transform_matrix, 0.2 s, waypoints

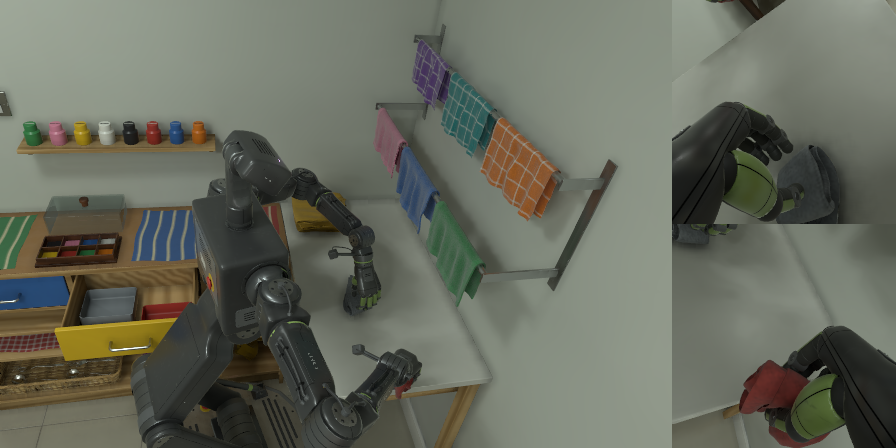R 354 -325 246, 8 4 -100, 84 54 9, 14, tips 14 26 125, 22 54 126, 4 56 126, -13 49 122, -28 50 109. L 403 -11 225, 0 22 -97, 2 97 22, 33, tips 14 -23 124, 21 -71 125, 4 -71 125, -13 -72 122, -28 -73 109. Base. Camera -252 -944 1383, 40 69 -60, 90 -44 10
right matrix: -0.545 0.835 0.076 0.354 0.839 0.543 0.045 -0.325 -0.004 0.088 -0.996 0.246; gripper: 0.014; thumb: 0.014 0.026 0.125; index: 0.022 0.054 0.126; middle: 0.004 0.056 0.126; ring: -0.013 0.049 0.122; little: -0.028 0.050 0.109
left matrix: -1.000 0.020 0.004 0.403 0.021 0.974 0.224 -0.011 0.000 0.224 -0.975 0.225; gripper: 0.033; thumb: 0.014 -0.023 0.124; index: 0.021 -0.071 0.125; middle: 0.004 -0.071 0.125; ring: -0.013 -0.072 0.122; little: -0.028 -0.073 0.109
base: 0.000 0.000 0.000

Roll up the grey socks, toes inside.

right matrix: -0.544 0.836 0.075 0.355 0.839 0.542 0.045 -0.326 -0.003 0.088 -0.996 0.246; gripper: 0.000; thumb: 0.015 0.030 0.124; index: 0.021 0.052 0.125; middle: 0.004 0.054 0.125; ring: -0.012 0.048 0.121
left matrix: -1.000 -0.030 -0.008 0.403 -0.032 0.974 0.225 -0.010 0.001 0.225 -0.974 0.205; thumb: 0.015 -0.023 0.124; middle: 0.004 -0.070 0.125; little: -0.028 -0.074 0.109
